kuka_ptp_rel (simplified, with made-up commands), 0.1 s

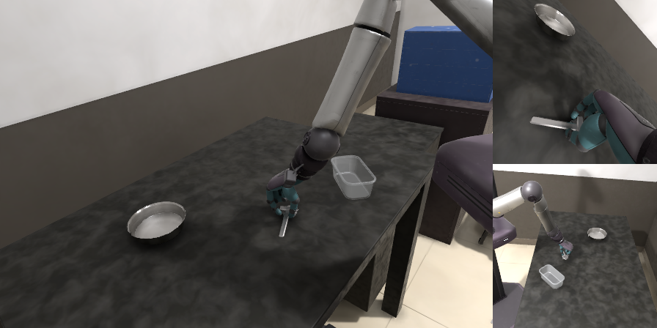R joints -41 60 24 105 48 -25 -56, 299 435 16, -5 -7 -100, 61 79 -9, 12, tips 15 26 123, 17 62 123, 6 45 63, -10 43 56, -22 42 51. Torso joints 718. Camera -364 513 537, 88 1 -48, -4 -99 -9

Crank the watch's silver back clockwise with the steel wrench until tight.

PTP_REL {A1 -0.04, A2 -0.19, A3 -0.11, A4 -0.01, A5 0.21, A6 0.20, A7 -0.14}
GRIP(0.0)
SET_thumb({thumb_x -0.5, thumb_y -2.7, thumb_z 1.3})
SET_index({index_x -0.5, index_y 2.7, index_z 1.1})
